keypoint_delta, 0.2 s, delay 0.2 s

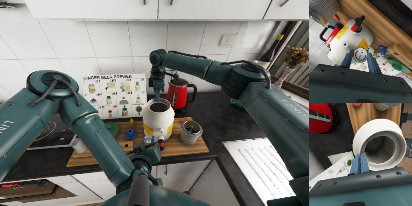R 15 321 463, -1 100 3, 11 3 -99, 5. L -25 405 255, 12 46 88, -90 43 -10, 41. Base. Camera 534, 0 61 79, 100 0 0

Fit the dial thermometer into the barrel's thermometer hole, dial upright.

R500517500500500497499500506 L500500500511495501489506499 B500500500
